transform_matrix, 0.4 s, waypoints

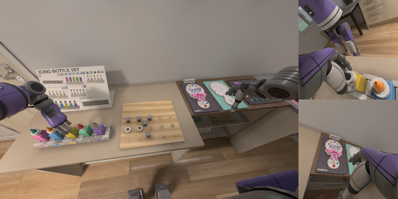R 333 -450 1062, 0 0 -100, 88 -48 0, 96, tips 15 -12 123, 21 106 124, 4 106 125, -13 107 122. L 380 383 940, 0 0 -100, 75 66 0, 35, tips 14 -20 124, 24 -71 125, 6 -69 125, -10 -43 56. Base. Camera 85 -12 1430, 65 -10 -75, -15 -99 0
right matrix: 0.482 0.876 -0.001 0.333 0.876 -0.482 0.004 -0.450 0.003 -0.003 -1.000 1.062; gripper: 0.096; thumb: 0.015 -0.012 0.123; index: 0.021 0.106 0.124; middle: 0.004 0.106 0.125; ring: -0.013 0.107 0.122
left matrix: -0.659 0.752 0.000 0.380 0.752 0.659 0.003 0.383 0.002 0.001 -1.000 0.940; gripper: 0.035; thumb: 0.014 -0.020 0.124; index: 0.024 -0.071 0.125; middle: 0.006 -0.069 0.125; ring: -0.010 -0.043 0.056
base: 0.000 0.000 0.000

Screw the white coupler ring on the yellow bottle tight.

right matrix: 0.482 0.876 -0.002 0.332 0.876 -0.482 0.003 -0.450 0.002 -0.004 -1.000 1.062
left matrix: -0.998 -0.060 0.002 0.380 -0.060 0.998 -0.004 0.384 -0.002 -0.004 -1.000 0.940; gripper: 0.040; thumb: 0.015 -0.019 0.124; index: 0.024 -0.074 0.125; middle: 0.007 -0.074 0.125; ring: -0.010 -0.040 0.064
